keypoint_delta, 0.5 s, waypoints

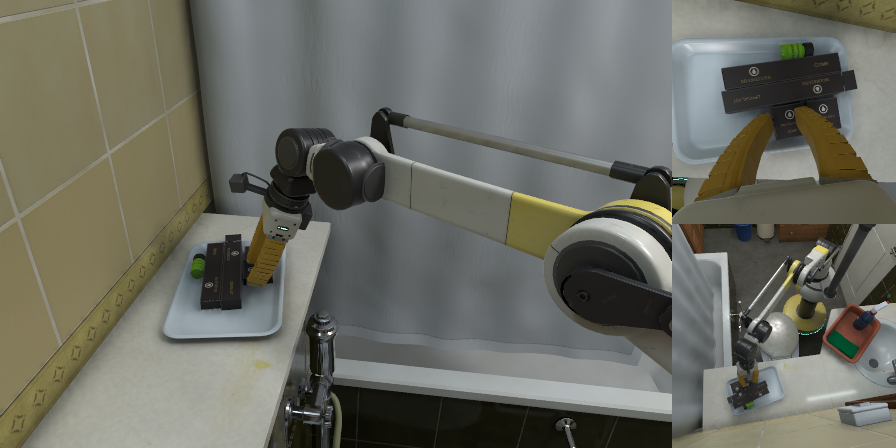R -138 519 749, -38 92 13, -13 -19 97, 33. Camera 540, 0 49 87, 100 -1 0

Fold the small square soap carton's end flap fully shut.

R501499488498501514496487527
